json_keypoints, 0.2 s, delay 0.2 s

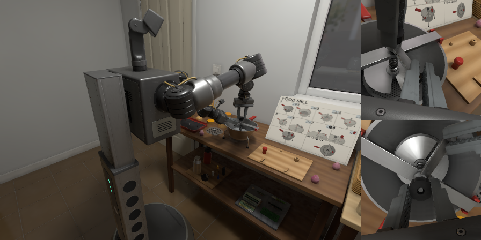R 628 -163 167, 1 0 -100, -77 64 -1, 28. L 554 -169 156, 73 -54 -42, -59 -80 0, 6. Base. Camera -323 -751 623, 56 72 -41, 78 -63 -2
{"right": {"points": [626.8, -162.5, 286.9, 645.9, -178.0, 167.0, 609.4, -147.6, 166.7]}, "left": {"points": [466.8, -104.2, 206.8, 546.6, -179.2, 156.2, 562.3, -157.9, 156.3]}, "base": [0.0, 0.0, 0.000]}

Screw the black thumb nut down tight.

{"right": {"points": [628.6, -163.8, 280.7, 627.5, -182.1, 160.7, 629.7, -145.1, 160.7]}, "left": {"points": [467.9, -104.4, 205.2, 549.2, -177.5, 154.5, 561.4, -161.0, 154.5]}}
